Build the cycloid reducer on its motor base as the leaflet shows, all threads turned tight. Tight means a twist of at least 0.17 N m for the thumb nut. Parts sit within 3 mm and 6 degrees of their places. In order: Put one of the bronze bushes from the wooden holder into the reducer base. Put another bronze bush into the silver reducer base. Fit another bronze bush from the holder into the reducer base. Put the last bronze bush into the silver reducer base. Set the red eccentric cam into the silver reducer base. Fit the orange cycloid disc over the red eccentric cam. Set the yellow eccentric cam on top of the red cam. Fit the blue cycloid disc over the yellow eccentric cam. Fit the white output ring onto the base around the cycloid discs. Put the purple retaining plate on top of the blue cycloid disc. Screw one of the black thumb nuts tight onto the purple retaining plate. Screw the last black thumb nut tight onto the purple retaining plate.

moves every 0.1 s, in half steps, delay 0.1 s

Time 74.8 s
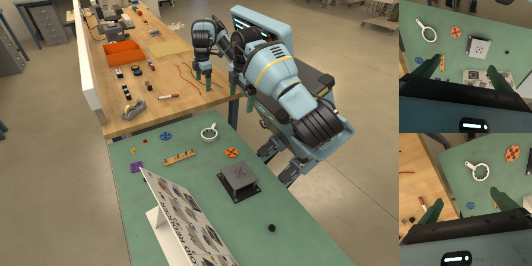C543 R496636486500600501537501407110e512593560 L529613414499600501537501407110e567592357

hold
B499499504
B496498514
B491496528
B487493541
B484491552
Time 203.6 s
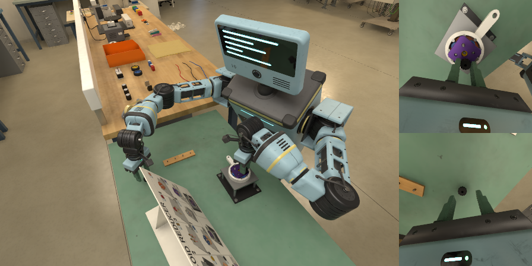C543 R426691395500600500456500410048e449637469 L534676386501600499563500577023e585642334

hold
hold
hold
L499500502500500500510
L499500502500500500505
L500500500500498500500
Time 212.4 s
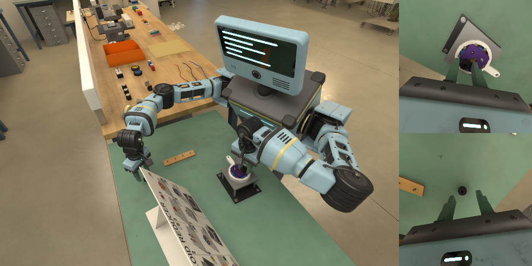C543 R426691396500600500456500410048e449637469 L534676386500600500420500560029e590629334

L500502500500390500500e508480502
L501500498500392500500
L503500499500392500500
L500500500498392499500
L500500500498390499500
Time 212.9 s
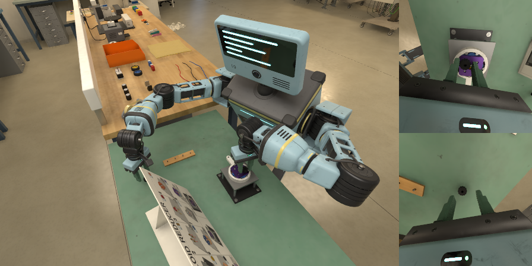C543 R426691396500600500456500410048e449637469 L534676386500600500407500464029e591624335

L500498500500392500500
L500500500500390500500
L500500500500408500500
L500500500500448500500
L500500500500484500485
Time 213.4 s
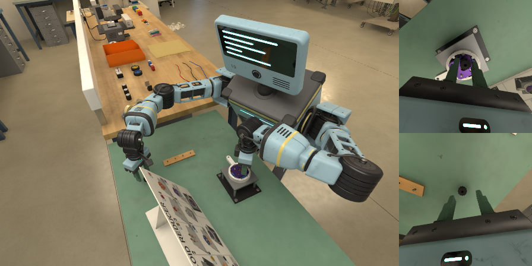C543 R426691396500600500456500410048e449637469 L534676386500600500477500403029e592620336

hold
hold
hold
L500500500500520500500e499498502
L500500500500564500500
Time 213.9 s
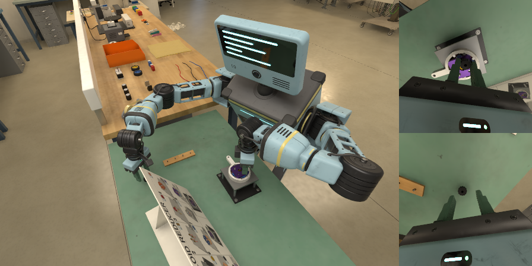C543 R426691396500600500456500410048e449637469 L534676386500600500484500401023e592620336

L500500500500602500500e497518494
L500500500500616500500
L500500500502620501500
L500500500502620501500e496522495
L500500500502620501500
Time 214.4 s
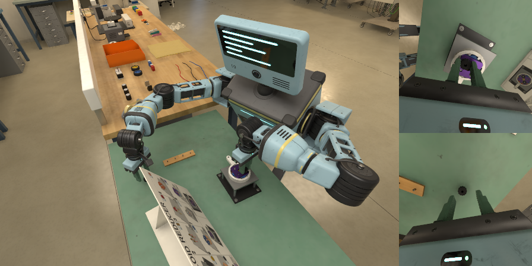C543 R426691396500600500456500410048e449637469 L534676386500600500415500448023e591625335

L498500499500618500500
L498500499500620500500e492522498
L497500501503620499500
L497500501503618499500e495520497
L497500501502618501500
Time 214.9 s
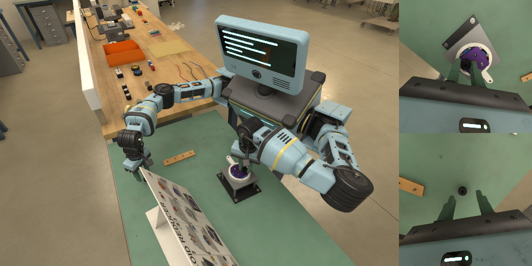C543 R426691396500600500456500410048e449637469 L534676386500600500416500554023e589631334

L497498501502612501500
L497498501502594501500e494514499
L497498501502578501500
L497498501502572501500
L497498501502560501500
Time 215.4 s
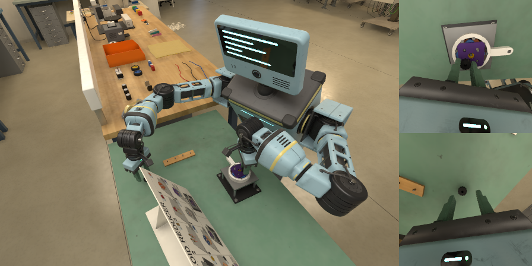C543 R426691396500600500456500410048e449637469 L534676386501600500493500600023e587636334

L499498502502534501500
L499498502
hold
hold
L499498502500502500511
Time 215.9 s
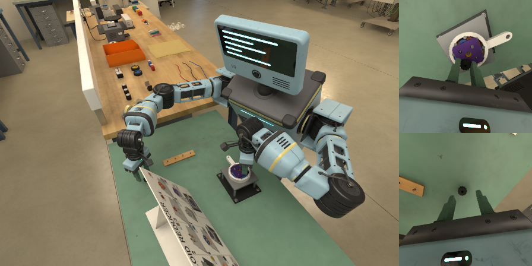C543 R426691395500600500456500410048e449637469 L534676386500600500520500598023e587638334

hold
hold
hold
R501506503 L499492497e505488499
R504524509 L499472495
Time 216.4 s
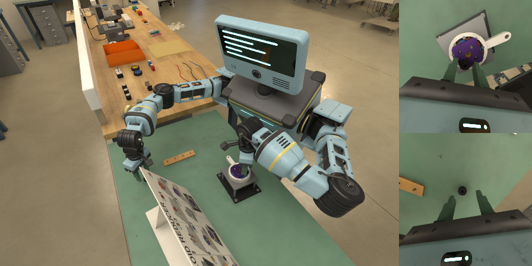C543 R426691396500600500456500410048e449637469 L534676386500600500521500598035e587638334

R505540515500502500500 L495456481500494500500
R503548511 L488460449500478500500e528472495
R502540501 L479474416500462500500e543468493
R501520498 L472482392499454502500e541478493
R501504498500500500466 L470486379499450502500e529496494
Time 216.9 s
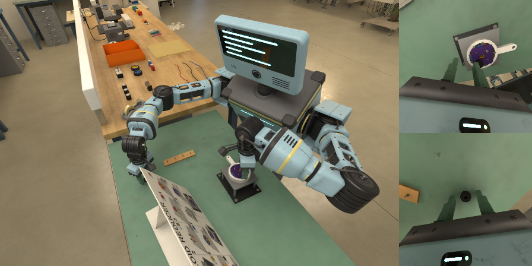C543 R427701398500600500455500411048e448642471 L531667373500600501502499600035e592630333

L469488374498448499500e516502496
L470492376498448499500e507496500
L469492378497450501500
L471490386497452501500
L477494411499462502500
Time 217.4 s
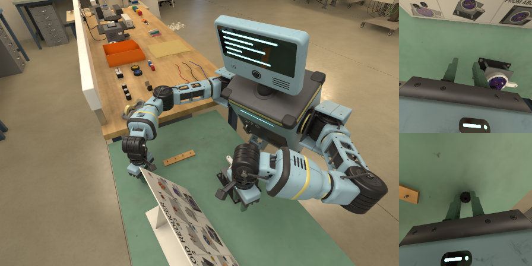C543 R427701398500600500455500411023e448642471 L523664339500600501455500590035e596629332

R500492500 L483496437499474502500
R502470501 L492498470497488501500
R512454500500494500500 L497500494
R532454500500478500500
R558464499500458500500 L499500502500500500500
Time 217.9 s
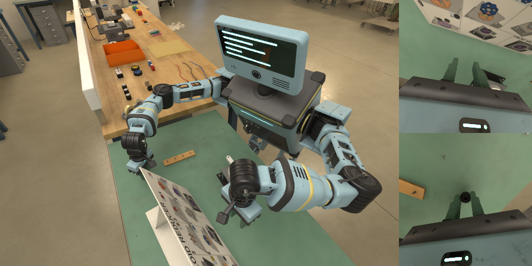C543 R429694397500600500458500409023e448639472 L520663328500600500442500581035e593629333

R585466496500438500500
R607466495502424501500 L500500500
R619466494502420501500
R621466494500418500500e510476487
R621468494501416498500
